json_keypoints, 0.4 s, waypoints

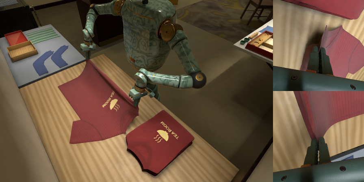R 360 -329 158, 25 0 -97, 97 -1 25, 5. L 368 305 158, 23 0 -97, 97 -2 23, 4. Base. Camera 771 785 949, -44 -52 -73, -77 64 0
{"right": {"points": [330.0, -328.3, 273.7, 348.0, -328.4, 154.4, 372.1, -328.7, 160.7]}, "left": {"points": [340.3, 304.4, 274.3, 379.8, 304.4, 160.4, 356.9, 304.8, 154.9]}, "base": [0.0, 0.0, 0.000]}

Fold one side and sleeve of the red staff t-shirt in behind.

{"right": {"points": [283.8, -328.8, 238.4, 309.0, -329.3, 120.3, 334.3, -329.6, 128.8]}, "left": {"points": [293.1, 305.6, 239.9, 338.6, 305.2, 128.4, 319.5, 305.6, 122.5]}, "base": [0.0, 0.0, -0.001]}
